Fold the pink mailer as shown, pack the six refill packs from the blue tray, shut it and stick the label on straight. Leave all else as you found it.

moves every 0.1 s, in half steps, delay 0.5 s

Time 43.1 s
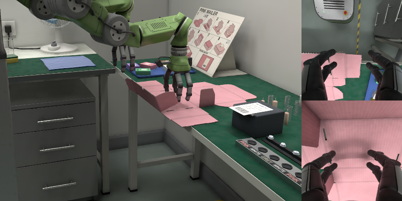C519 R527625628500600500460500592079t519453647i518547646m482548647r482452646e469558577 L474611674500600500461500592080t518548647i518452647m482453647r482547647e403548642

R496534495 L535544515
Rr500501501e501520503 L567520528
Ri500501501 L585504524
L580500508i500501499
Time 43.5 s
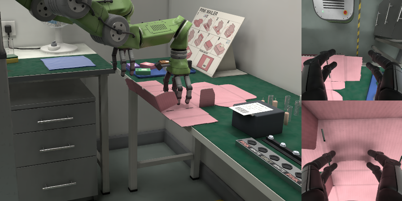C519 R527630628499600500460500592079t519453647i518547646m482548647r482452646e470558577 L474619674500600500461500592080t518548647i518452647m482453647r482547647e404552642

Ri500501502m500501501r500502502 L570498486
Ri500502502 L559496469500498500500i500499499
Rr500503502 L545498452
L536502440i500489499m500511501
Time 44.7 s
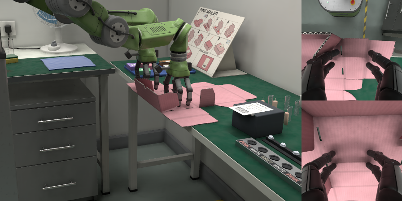C519 R527630629501600501460499592078t519452647i518547647m482547647r482451646e470559577 L498627660501600499461501592080t518548647i518452646m482455646r482547647e423553645

L535426540t500489488i500515496m500504493r500488485
L544448565t500495494i500513489m500503494r500496493
Rm500501500 L555478579t500499497i500506493m500501497r500496494
L561506580496500500500i500504493
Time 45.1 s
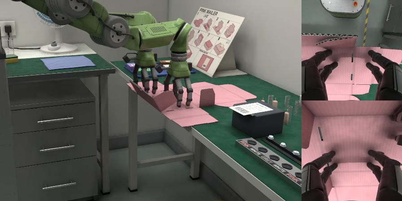C519 R527630628501600501460500592080t519452647i518548646m482548647r482453646e470559577 L496627654500600500460500592087t518546646i518443645m482458645r482546647e422552643

L567534569493500496500t500500499i500504494r500498497
L570556555491500495500t500498498
L572566547491500495500t500497497
Ri500503502 L568564542492500493500t500498501i500502500m500503499r500498499
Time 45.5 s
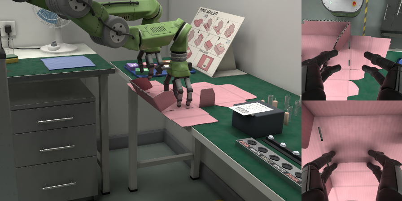C519 R527630628501600501460500592080t519452647i518548646m482548647r482452647e470559578 L504614664501600500460500592055t518534635i518463638m482467632r482534634e431547648

L544540527t500497501i500506498m500507498r500494498
Rm500501500 Lt500499498i500499500m500499500r500501500
L504504500499500497500t500500498i500498500m500498501r500502501
Lt500501497m500496501
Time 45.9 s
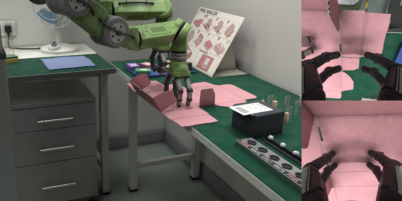C519 R527630628501600501460500592080t519452647i518548646m482548647r482452647e470559578 L517622677501600494460506591050t518534633i518468631m482468631r482531631e448544657

Rm500499500 Lt500500499
hold
hold
L503504502
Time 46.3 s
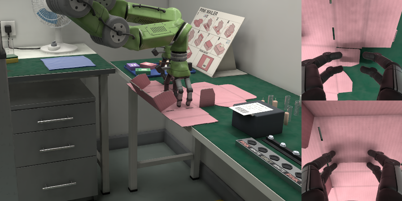C519 R527630629501600501460500592079t519452647i518547647m482548647r482452647e470559578 L524628681503599491460510591045t518531632i518471630m482471630r482529630e454543661

L507506504
Ri500504501 L508506502
hold
hold
L502506501
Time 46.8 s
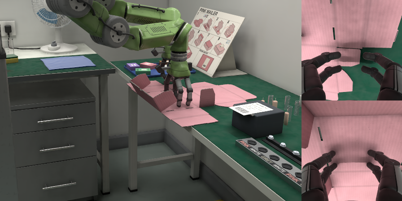C519 R527630629501600501460500592079t519452647i518547647m482548647r482452647e470559578 L525628681504599490460511591047t518532630i518468631m482468630r482531631e454543661

L503518502
L503532502
L504534500
Rr500505501 L504530497
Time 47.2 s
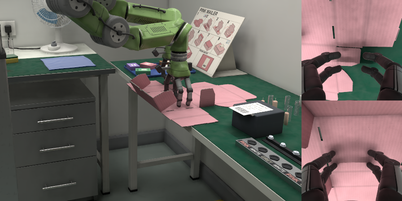C519 R527630629501600501460500592079t519452647i518547646m482548647r482452647e470559578 L525629682504599490460511591047t518532630i518468631m482468630r482531631e455543661

L507518495
L508508490
L508508486500500500500r500501501
L506506485
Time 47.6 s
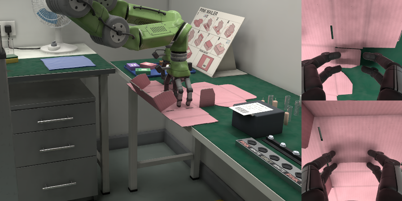C519 R527630629501600501460500592079t519452647i518547646m482548647r482452647e470559578 L525633682504599490460511591047t518532630i518468631m482468630r482531631e457543662

Ri500505501 L505496487
Rr500506502 L506482490
L508468486t500495500r500497500
L511458481t500494499r500496499
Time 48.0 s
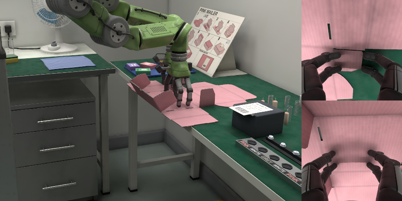C519 R527630629501600501460499592079t519452647i518547646m482548647r482452646e470559578 L526635681504599491460510591048t518532630i518468631m482468630r482532630e458543662

L514458471t500493499r500494499
Rr500507502 L518462464t500492499
Ri500506502 L522470457494500499500t500491499r500493498
L522478453489500496500t500490499r500492498
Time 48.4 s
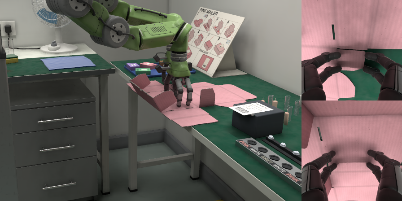C519 R527630629501600501460499592079t519452647i518547646m482547646r482451646e470559578 L527632679504600491460510591052t518536632i518468631m482468630r482535631e456543660

L525488447483500493500t500491499
Ri500507501 L524500449479500493500t500493500
Rr500507502 L523512455475500491500r500500501
L520522461475500491500t500501501r500503502
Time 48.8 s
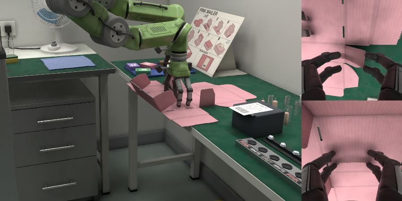C519 R527630629501600501460500592079t519452647i518547646m482547646r482451646e470559578 L529622675504600491460510591052t518536632i518468631m482468630r482535631e456540658

L517530466475500491500t500504502r500504502
Ri500504501r500505502 L517528473476500489500t500505501r500504501
L514530478478498490500t500505501
Rr500505502 L512532479478498490500t500504501r500502500
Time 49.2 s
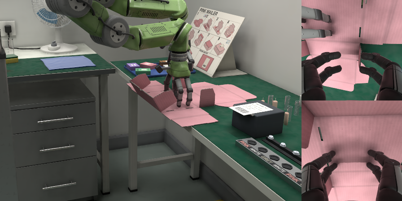C519 R527630628501600501460499592080t519452647i518549647m482547647r482453646e470559578 L533617664509598481461521590040t518525629i518468631m482468630r482525628e456539656

L510536483480500491500r500502500
Ri500504501m500501500 L508536490483500490500t500501500
Rr500505501 L506524497488500493500
L504510500497500498500
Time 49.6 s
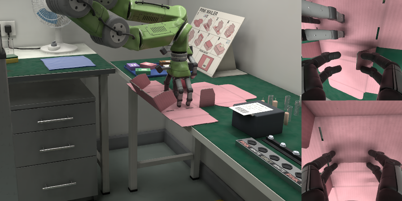C519 R527630628501600501460500592080t519452647i518549647m482547647r482453647e470559578 L536622657515592464463539585044t518528630i518468631m482468630r482530631e458541658

Rr500505501 L503500502507500499500t500502501
L507486508514498499500
L508474514519498499500
L509472517522498498500
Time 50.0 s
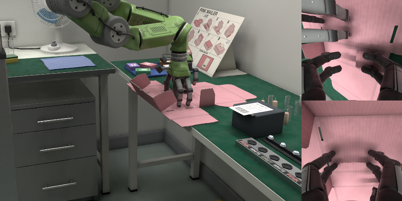C519 R527630628501600501460500592080t519452647i518548646m482547647r482453647e470559578 L538628654521586453466552578046t519530630i518468631m482468630r482532630e460542661

L506478526523498499500
Ri500504502 L506486538526498503500
L506492542529496505500
L508492543530496503500
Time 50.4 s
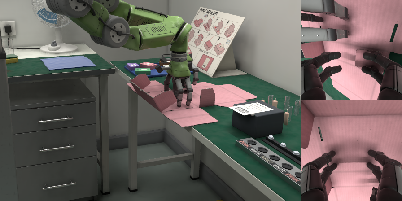C519 R527630628501600501460500592080t519452647i518548646m482548646r482453646e470559578 L539626655522589459465546582048t519532631i518468631m482468630r482532630e457543658

Rr500505502 L509504537530498503500
L510518531530498503500t500499500
L509524528529496505500
L509524528528496504500t500497500i500503500m500503500r500497500
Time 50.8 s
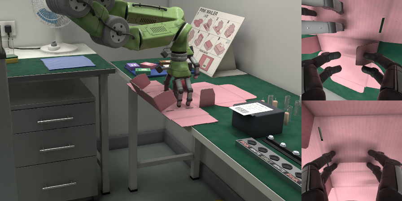C519 R527630628501600501460499592080t519452647i518548646m482548647r482452646e470559578 L539621661522595476464531588048t519532631i518468631m482468630r482532630e455543656

L503520527518498501500t500492500i500505500m500505500r500495500
Ri500504501 L495516525t500491500i500505500
L496512516t500495500i500505500m500505500r500495500
Lt500498500i500505500m500505500r500495500
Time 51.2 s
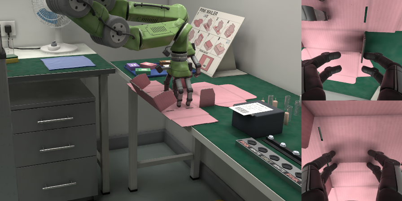C519 R527630628500600501460499592079t519452647i518548647m482548647r482452646e470559578 L541623670520598498461510592048t519532631i518468631m482468630r482532630e457543653

Rr500505502 Lt500499500i500504500r500495500
Lt500500499i500504499m500504499r500496499
Rm500499500 Lt500501500i500502500m500502500r500499500
Lt500498500i500505500m500504500r500495500
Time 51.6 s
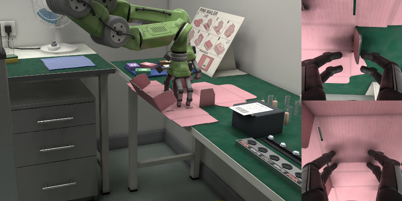C519 R527630628501600501460499592080t519452647i518548647m482548647r482452646e470559578 L541626675519598508460500592035t519524631i518473631m482473630r482528630e457544653

Lt500497501m500504501
Lt500496500i500505500m500504500
Lt500496500i500505500m500505500r500495500
Lt500496499i500505500m500505500
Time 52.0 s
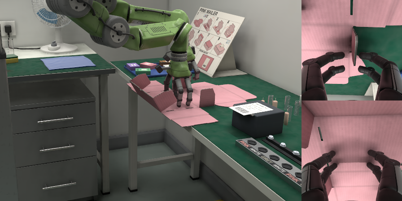C519 R527630628501600501460500592080t519452647i518548646m482548647r482452646e470559578 L541626675520598508460500592029t519523630i518478630m482477630r482523630e457544653

Lt500497500i500505500m500505500r500496500
Lt500497500i500505500m500505500r500495500
Lt500496500i500505500m500505500
Lt500496500i500505500m500505500r500495500
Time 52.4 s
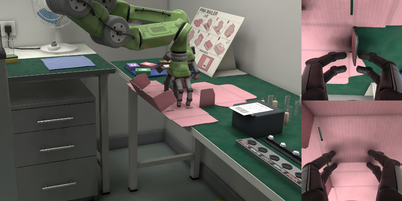C519 R527630628501600501460500592080t519452647i518548646m482548647r482452646e470559578 L541626675520598508460500592022t519520631i518482630m482481630r482518630e457544653

Lt500496500i500505500m500505500r500495500
Lt500496500i500505500m500505500r500495500
Lt500496500i500504500m500505500r500495500
Lt500495500r500496500
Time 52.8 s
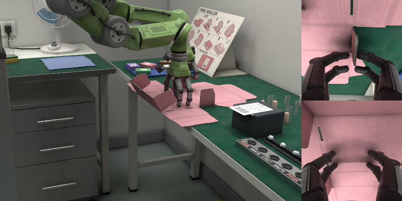C519 R527630628501600501460500592080t519452647i518548646m482548647r482452646e470559578 L541626675520598508460500592012t519516631i518488631m482487630r482513630e457544653

Lt500496497i500507496m500506496r500494496
Lt500492493i500514489m500513490r500487490
Rr500505503 Lt500489490i500520484m500518485r500482485
L502500501t500489492i500519486m500518487r500483488
